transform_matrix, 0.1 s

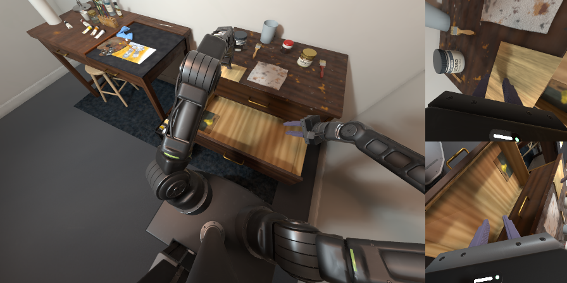R 526 -132 838, 37 53 -76, 44 62 64, 35. L 779 286 893, 59 6 -80, -80 -8 -60, 35. Camera 30 28 1418, 41 21 -89, 45 -89 0
right matrix: -0.818 0.441 0.369 0.526 0.575 0.625 0.528 -0.132 0.002 0.644 -0.765 0.838; gripper: 0.035
left matrix: 0.097 -0.799 0.593 0.779 -0.995 -0.078 0.058 0.286 0.000 -0.596 -0.803 0.893; gripper: 0.035

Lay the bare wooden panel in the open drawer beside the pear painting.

right matrix: -0.818 0.442 0.369 0.526 0.576 0.625 0.527 -0.132 0.002 0.644 -0.765 0.838
left matrix: 0.097 -0.805 0.585 0.754 -0.995 -0.078 0.058 0.286 -0.001 -0.588 -0.809 0.890
